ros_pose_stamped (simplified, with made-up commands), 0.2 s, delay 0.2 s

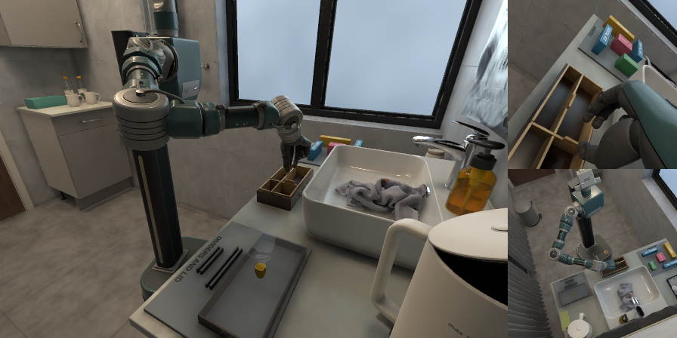R 504 -128 111, 0 6 -100, 28 96 5, 24, tips 15 28 124, 24 66 126, 6 66 125, -10 39 65, -22 40 58. Base. Camera 556 -849 426, -21 88 -42, 97 23 0
pose: {position: {x: 0.5036, y: -0.1279, z: 0.1115}, orientation: {x: -0.140, y: -0.990, z: -0.028, w: 0.005}}
gripper: {position: 0.0236}
thumb: {thumb_x: 0.0149, thumb_y: 0.0276, thumb_z: 0.1242}
index: {index_x: 0.0242, index_y: 0.0664, index_z: 0.1255}
middle: {middle_x: 0.0065, middle_y: 0.0661, middle_z: 0.1249}
ring: {ring_x: -0.0098, ring_y: 0.0389, ring_z: 0.0648}
little: {little_x: -0.0219, little_y: 0.0400, little_z: 0.0581}
base: {forward: 0.0000, left: 0.0000, turn_left: 0.000}

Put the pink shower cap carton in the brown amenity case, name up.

pose: {position: {x: 0.5036, y: -0.1285, z: 0.1118}, orientation: {x: -0.140, y: -0.990, z: -0.028, w: 0.005}}
gripper: {position: 0.0238}
thumb: {thumb_x: 0.0148, thumb_y: 0.0270, thumb_z: 0.1241}
index: {index_x: 0.0242, index_y: 0.0665, index_z: 0.1255}
ring: {ring_x: -0.0098, ring_y: 0.0399, ring_z: 0.0657}
little: {little_x: -0.0209, little_y: 0.0389, little_z: 0.0598}
base: {forward: 0.0001, left: 0.0012, turn_left: 0.003}
